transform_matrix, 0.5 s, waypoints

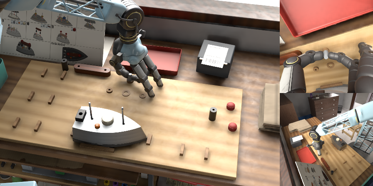R 735 -366 32, 0 -1 -100, -60 -80 1, 10, tips 0 -19 157, 30 103 173, 0 15 159, -30 105 172. Base. Camera -401 -324 1088, 71 -5 -71, -8 -100 -2
matrix: 0.801 -0.598 -0.002 0.735 -0.598 -0.801 -0.006 -0.366 0.002 0.006 -1.000 0.032; gripper: 0.010; thumb: 0.000 -0.019 0.157; index: 0.030 0.103 0.173; middle: 0.000 0.015 0.159; ring: -0.030 0.105 0.172
base: 0.000 0.000 0.000

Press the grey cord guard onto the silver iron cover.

matrix: 0.776 -0.630 -0.002 0.720 -0.630 -0.776 -0.006 -0.355 0.003 0.006 -1.000 0.071; gripper: 0.000; thumb: 0.000 -0.014 0.155; index: 0.030 0.099 0.175; middle: 0.000 0.007 0.156; ring: -0.030 0.100 0.175
